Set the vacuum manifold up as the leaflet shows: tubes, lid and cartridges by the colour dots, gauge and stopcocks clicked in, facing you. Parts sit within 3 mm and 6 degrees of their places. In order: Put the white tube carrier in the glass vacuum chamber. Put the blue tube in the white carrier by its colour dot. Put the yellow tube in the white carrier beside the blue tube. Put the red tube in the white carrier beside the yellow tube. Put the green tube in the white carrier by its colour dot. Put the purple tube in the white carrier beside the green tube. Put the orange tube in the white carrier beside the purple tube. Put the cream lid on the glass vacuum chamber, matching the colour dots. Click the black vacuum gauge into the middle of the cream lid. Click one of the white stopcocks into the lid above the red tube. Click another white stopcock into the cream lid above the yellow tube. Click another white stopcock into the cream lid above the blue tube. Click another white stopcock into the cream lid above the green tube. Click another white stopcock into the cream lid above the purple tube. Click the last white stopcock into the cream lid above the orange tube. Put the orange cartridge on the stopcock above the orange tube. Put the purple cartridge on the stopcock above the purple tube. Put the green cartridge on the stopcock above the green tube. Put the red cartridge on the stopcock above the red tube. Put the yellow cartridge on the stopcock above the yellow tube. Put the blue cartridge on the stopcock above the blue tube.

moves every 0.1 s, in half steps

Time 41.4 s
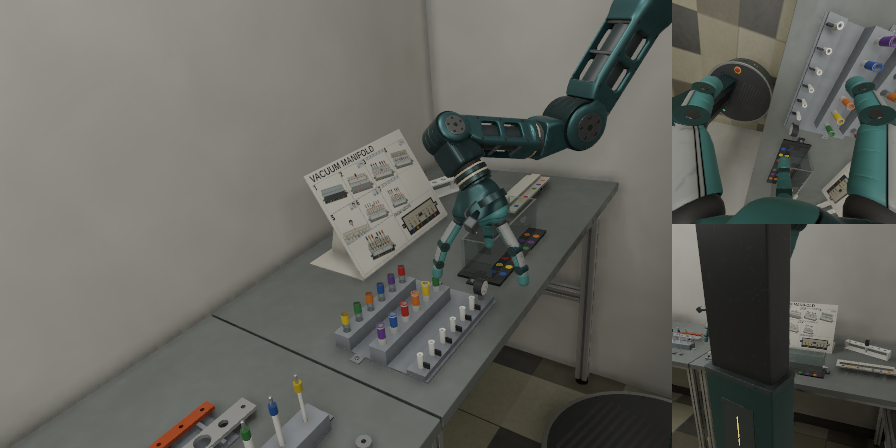C525 R549622455500600500439500579148t500416653i573542653m427542653e601573489

hold
R500500502
R497500507
R490502516500504502500
R484502527501506504500
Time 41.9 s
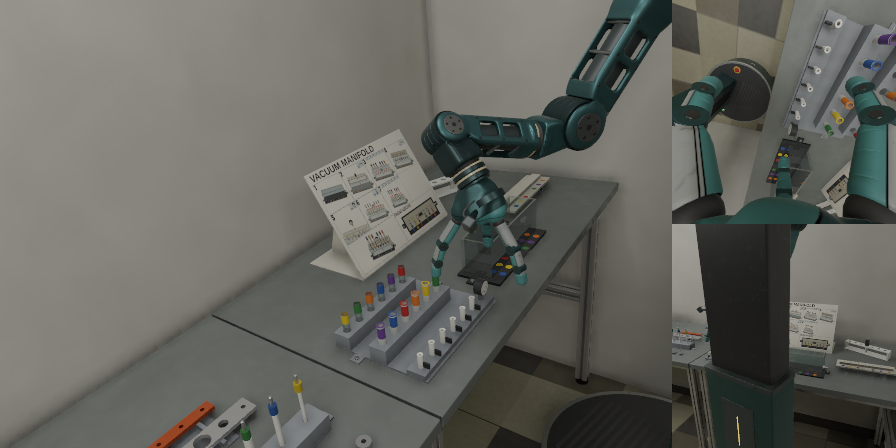C525 R548622457499600500440499580148t500416653i573542653m427542653e601573490

R480504539501508506500
R477504552501508506500
R473506565501510508500
R471506577503514508500
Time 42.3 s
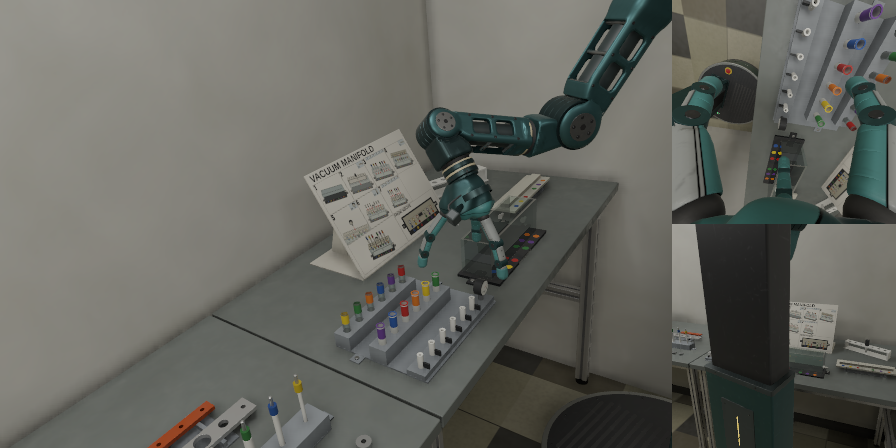C525 R543623468495600501445496584148t500416653i573542653m427542653e601574495

R469506590503516510500
R469506602506516511500
R473508613506518511500
R478508625508520511500
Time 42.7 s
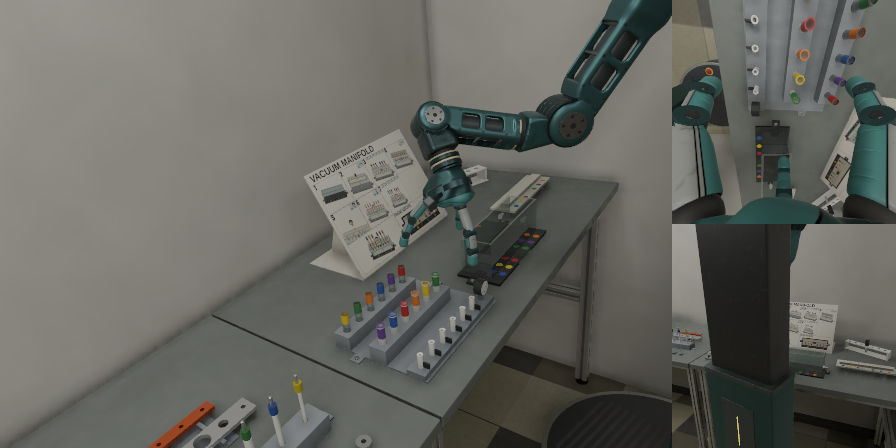C525 R537624489488599505457490590148t500416653i573542653m427542653e602575503

R486508636508522513500
R496506646510522513500
R507506655512524512500
R518506663514524512500
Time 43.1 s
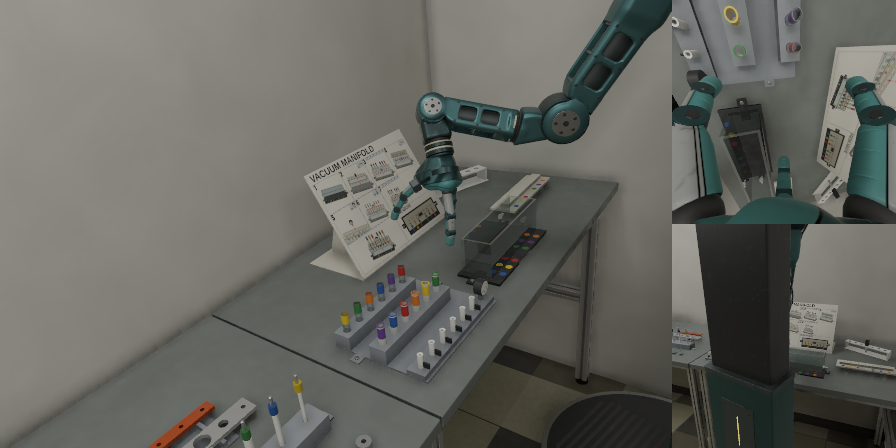C525 R536626520481597514473481594148t500416653i573542653m427542653e606577514

R533506669516526510500
R548504673518528509500
R566504670517528508500
R579502674521522507500
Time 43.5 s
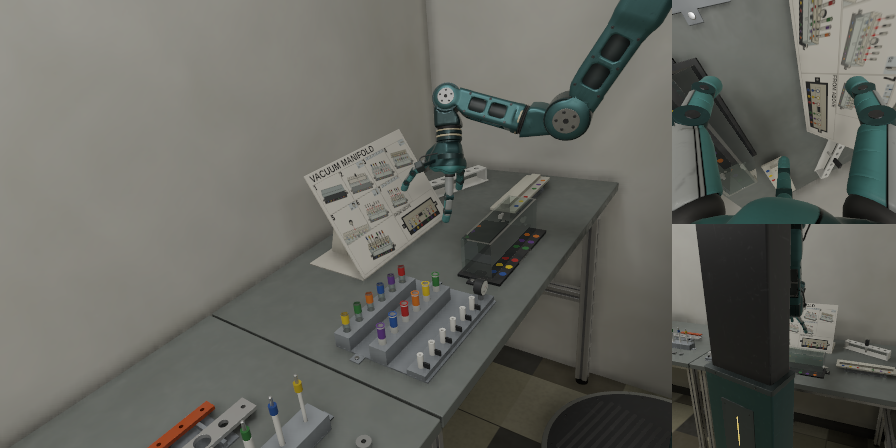C525 R546627557479593529494469595148t500416653i573542653m427542653e614579524

R590500681529510506500
R600496679535500503500
R590492654536486499500
R567490621536470495500
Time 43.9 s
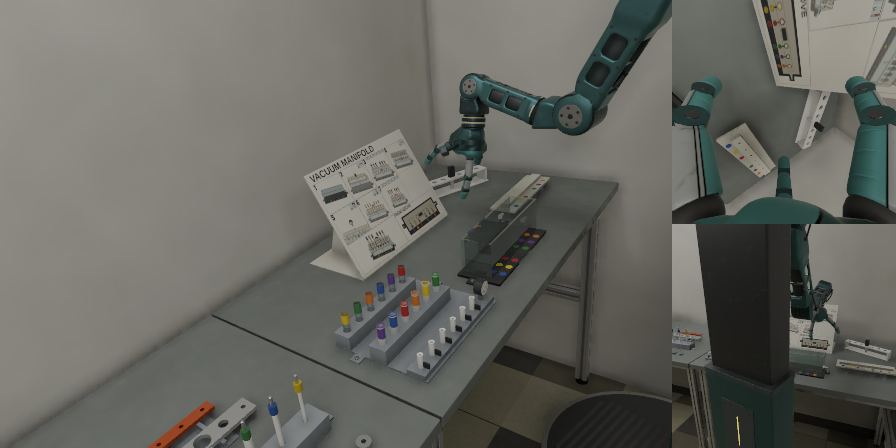C525 R565626590477586546497452588148t500416653i573542653m427542653e623580532

R551490598533460489500
R552490587530456483500
R558492578525456480500
R567496569521456477500
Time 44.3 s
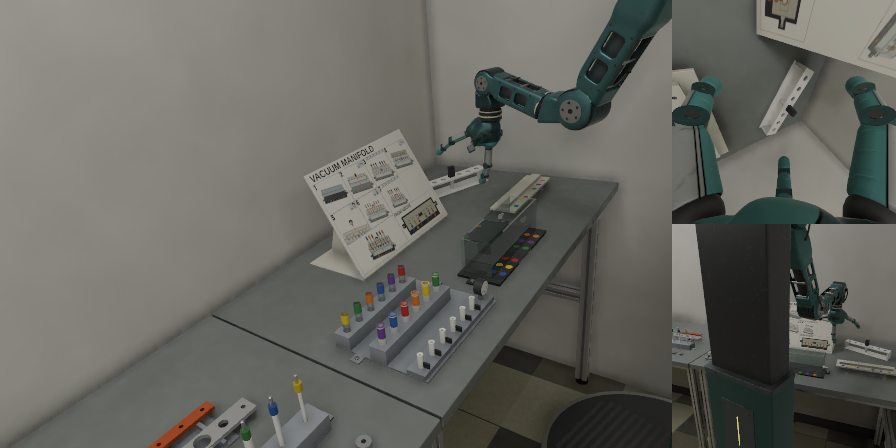C525 R577624611469577556468436570148t500416653i573542653m427542653e626579538

R572498560516454473500
R570502550512454472500
R562502535508452471500
R552504523503452469500
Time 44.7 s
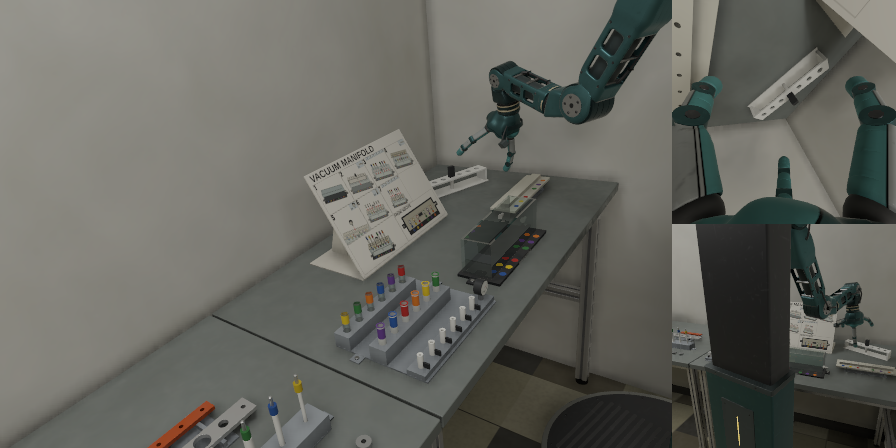C525 R592624623464578552436439547148t500416653i573542653m427542653e630577542

R549506515499452468500
R548506511495454468500
R554506506493456469500
R555504504491458469500
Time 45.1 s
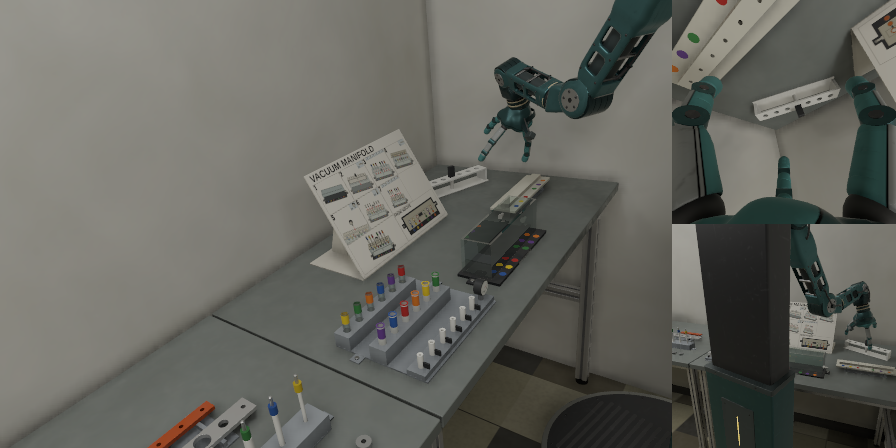C525 R603625625467586538412457521148t500416653i573542653m427542653e631575546

R557504502490462471500
R557502500488464472500
R558500495486468474500
R554498496486470476500
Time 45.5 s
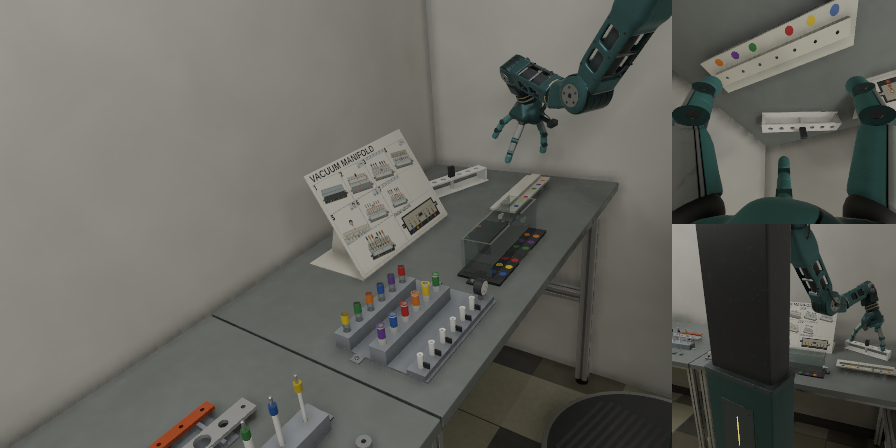C525 R616626625478595522403478497148t500416653i573542653m427542653e633574550

R550498495487474478500
R548496495487478478500
R542496496487480482500
R536496497489484483500
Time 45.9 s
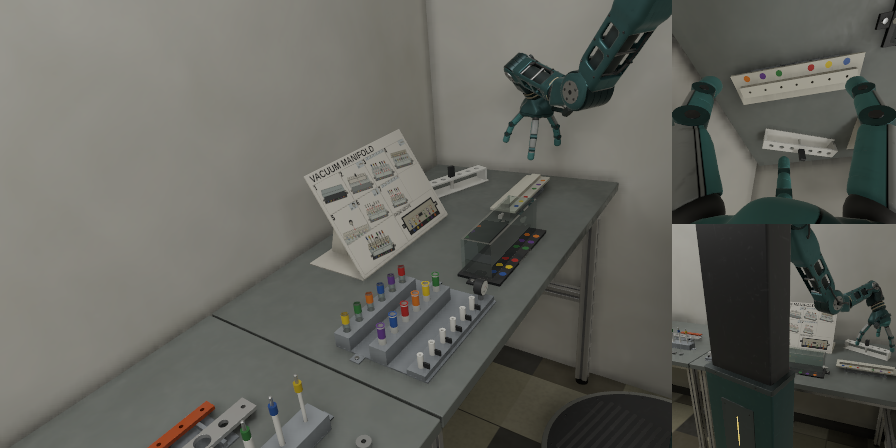C525 R628626623491599507403493479148t500416653i573542653m427542653e634573552

R532494495492486487500
R526494496492490489500
R518498497495492493500
R510498499497496494500
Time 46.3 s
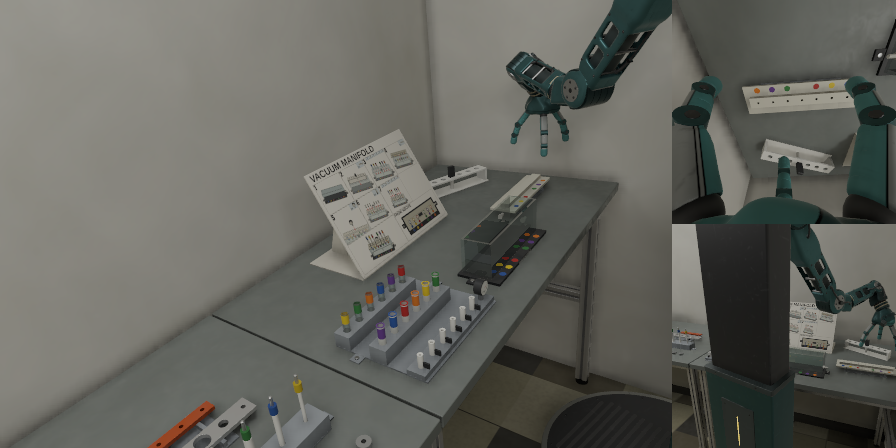C525 R634625622499600501404499471148t500416653i573542653m427542653e635572553

R506500497498498498500
hold
R500500500500500500500
hold
hold
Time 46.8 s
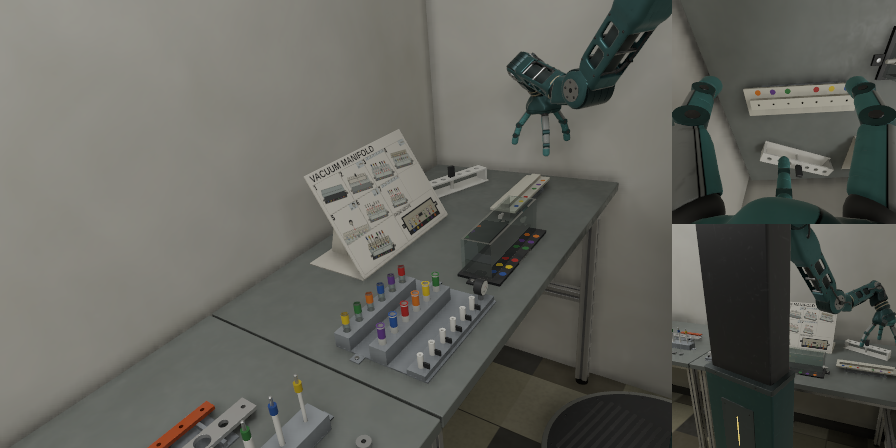C525 R634625622500600500405500470148t500416653i573542653m427542653e635572553

B504500501
B514500505
B527500511
B540501516
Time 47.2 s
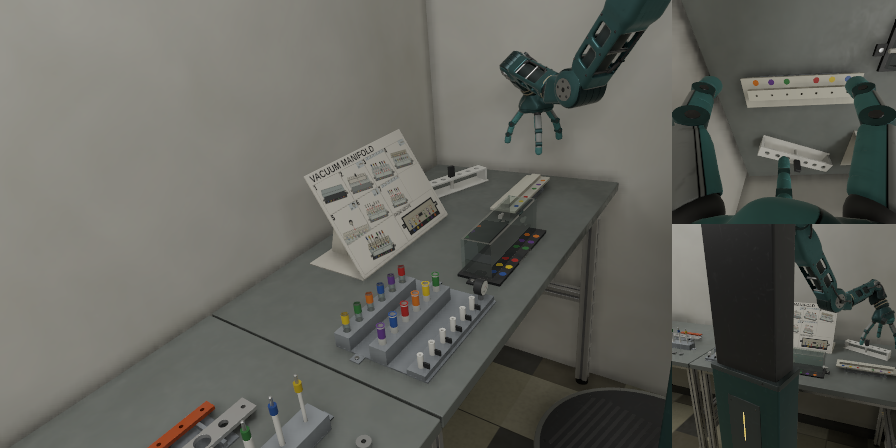C525 R630624625499600501405500469148t500416653i573542653m427542653e631572557

B551501520
B559501522
R494502503 B563501524
B563502525
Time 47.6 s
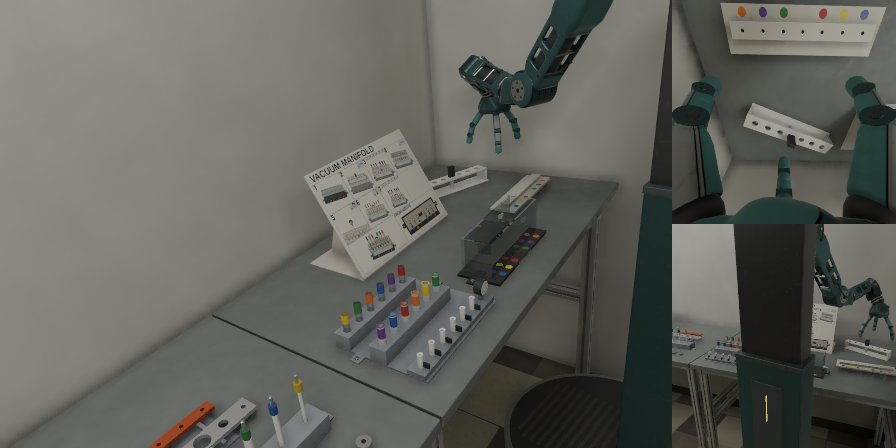C525 R601625645500600500408500462148t500416653i573542653m427542653e611572573

B561501524
B556501521
B547501518
R504500499 B536501515
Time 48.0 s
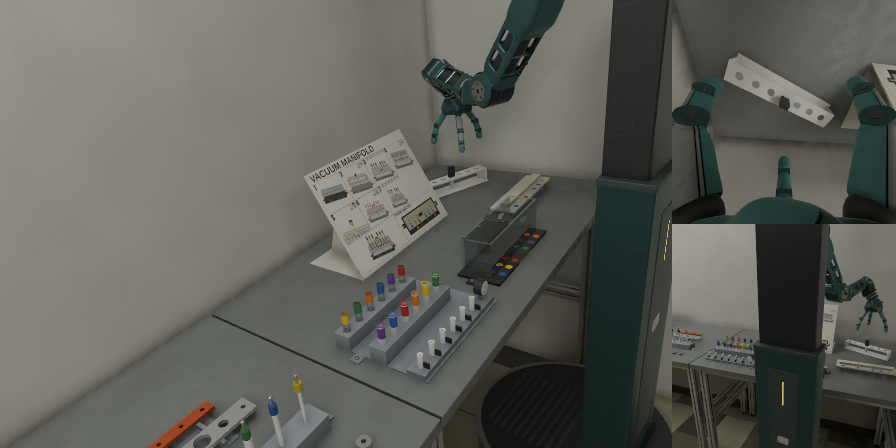C525 R577625658500600500410500456148t500416653i573542653m427542653e591572588

R506498497 B523500508
B510500503
hold
hold
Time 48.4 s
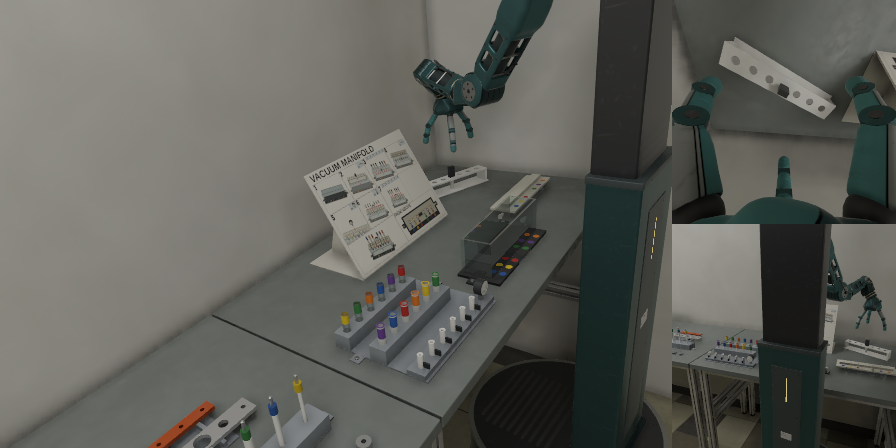C525 R574625660500600500411500455148t500416653i573542653m427542653e585572592

R502498498
hold
hold
R498512502t500505500i495497500m505497500
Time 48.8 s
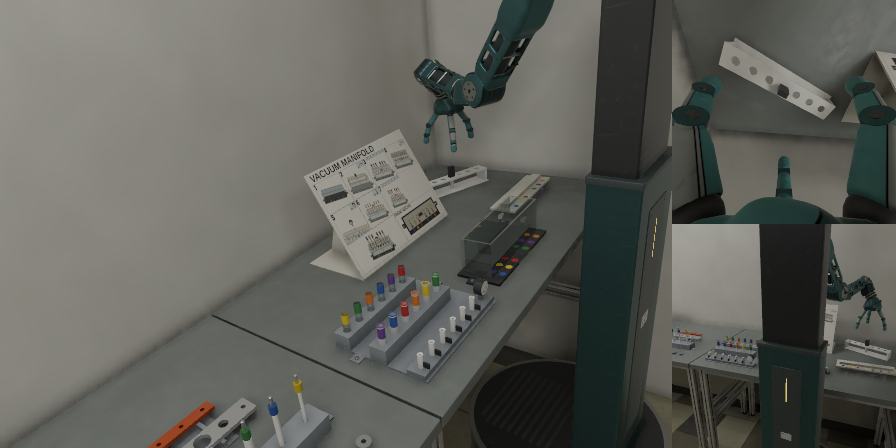C525 R574625660500600500411500455148t500416653i573542653m427542653e585572592

R500524500t500511500i491495500m509495500
R498542502t500511500i490494500m510494500
R495554505t500509500i491495500m509495500
R494548503t500506500i491495500m509495500
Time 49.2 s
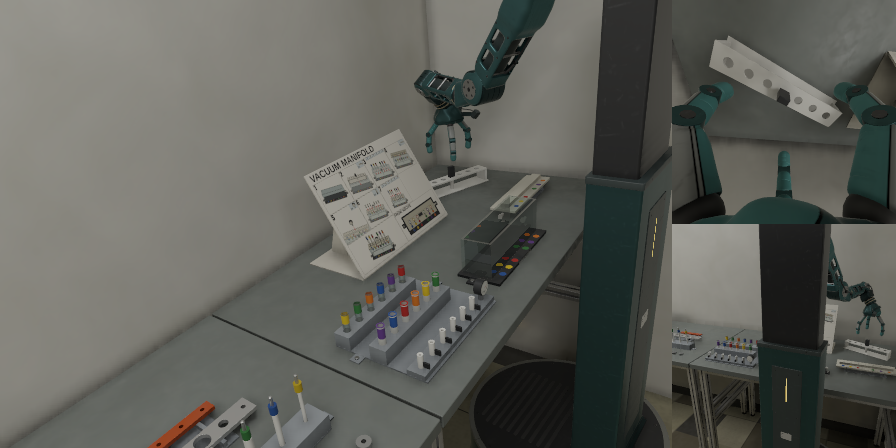C525 R573634661500600500411500455124t500429653i561535653m439535653e585571593

R496530503t500505500i491495500m509495500
R498514502500500500500t500506500i491495500m509495500
R500506500t500507500i491495500m509495500
Rt500508500i490494500m510494500
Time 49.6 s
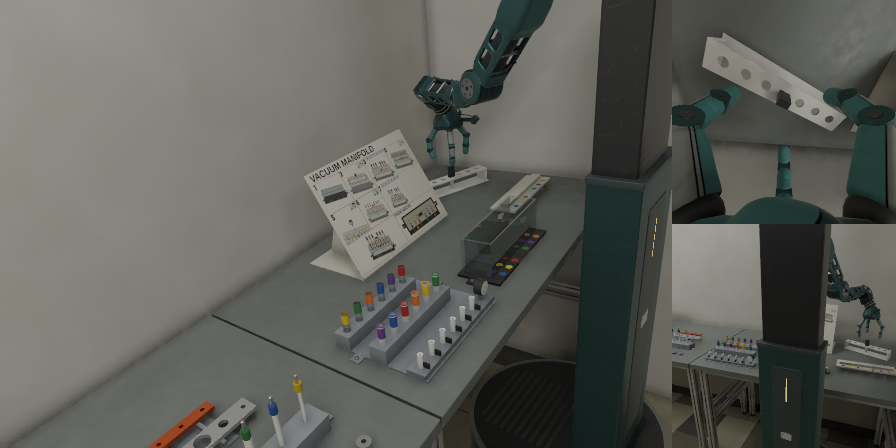C525 R573637661500600500411500455102t500437653i550529653m450529653e584570594

Rt500508500i490494500m510494500
Rt500508500i490494500m510494500
Rt500508500i490494500m510494500
Rt500508500i490494500m510494500
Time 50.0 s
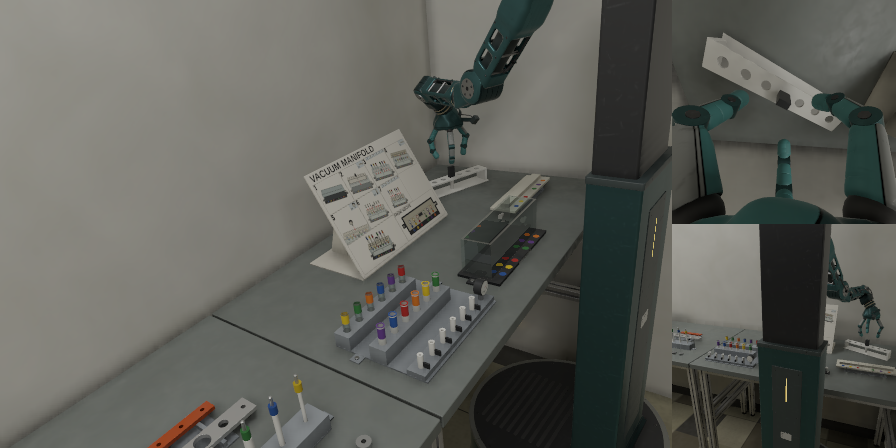C525 R573637661500600500411500455077t500447653i538522653m462522653e584571594

Rt500508500i489494500m511494500
Rt500512500i489494500m511494500
R500500500t500512500i495497500m505497500
Rt500513500i495497500m505497500
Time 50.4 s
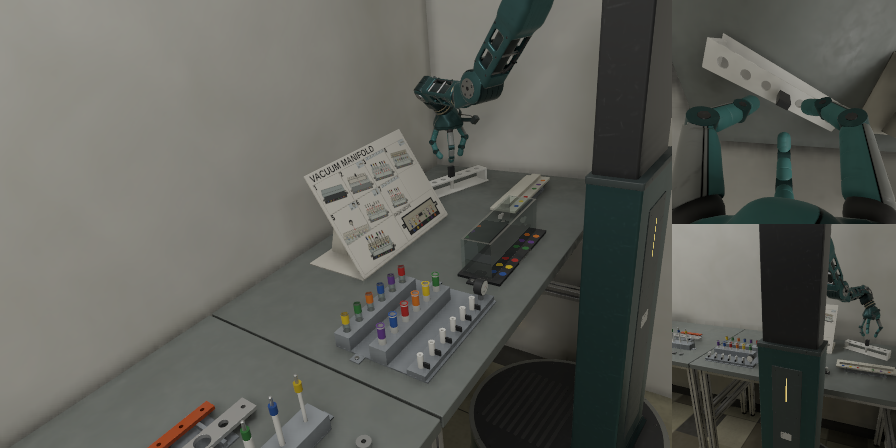C525 R573637661500600500411500455052t500461653i528516653m472516653e584571594

Rt500513500m503498500
Rt500504499i492496498m508496498
R500502500t500501500i499499500m501499500
R502512500t500502500
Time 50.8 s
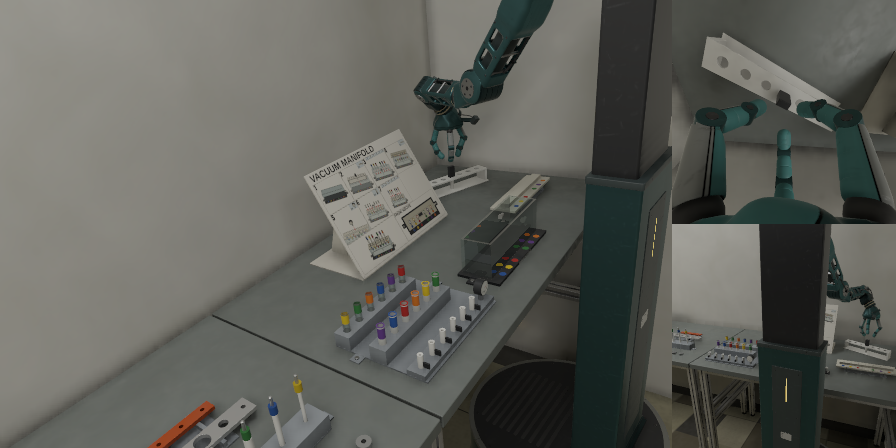C525 R573638661500600500411500455040t500468653i523513652m477513652e584570594

R502522500t500504500i502501500
R504536499m499500500
R504542499
R504534499
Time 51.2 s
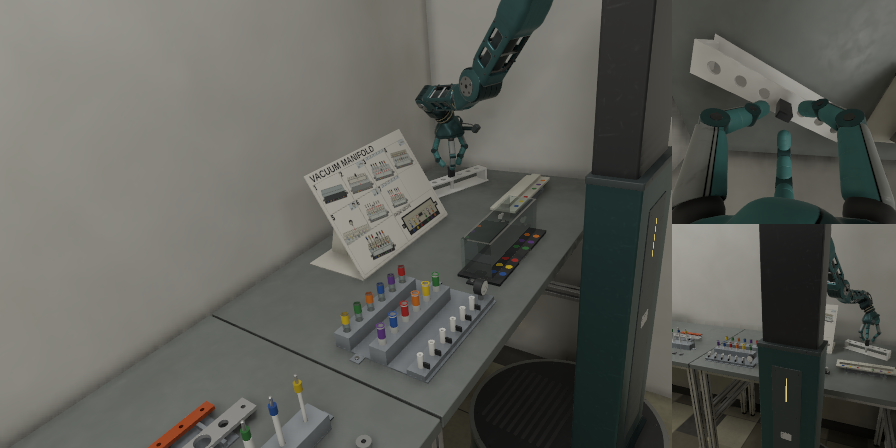C525 R574646661500600499411500455040t500471653i524514652m476514653e584569595

R502520502502500500500
R500510502
R500506500
hold
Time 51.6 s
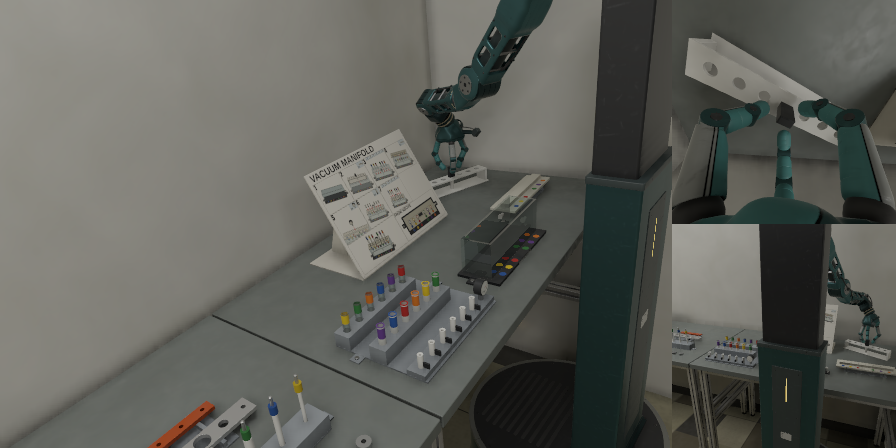C525 R574648661500600500411500455040t500471653i525514652m476514653e584568596

hold
Rt500501500m501499500
Rt500507500i495497500m506497500
Rt500512500i490494500m511494500
Rt500512500m511494500
Rt500508500i490494500m507496500
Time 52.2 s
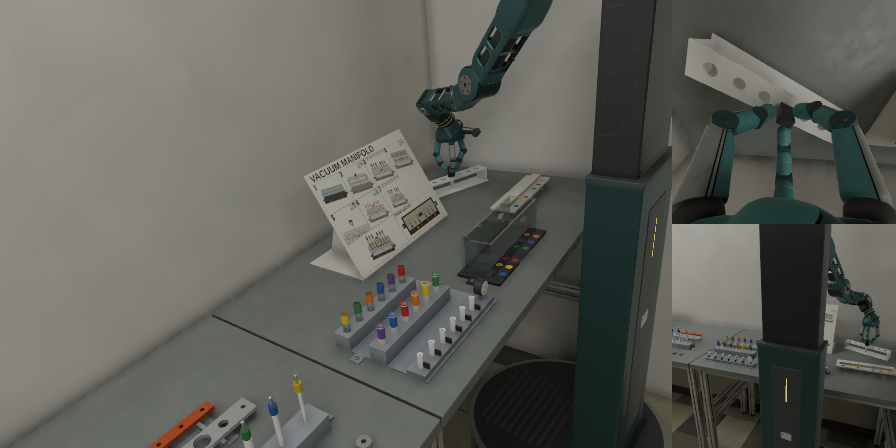C525 R574648661500600500411500455025t500480653i519511652m482510653e584568596

Rt500505500i496498500m505497500
Rt500504500i496498500
Rt500504498i496498498m505497497
Rt500508495i490494494m511493493
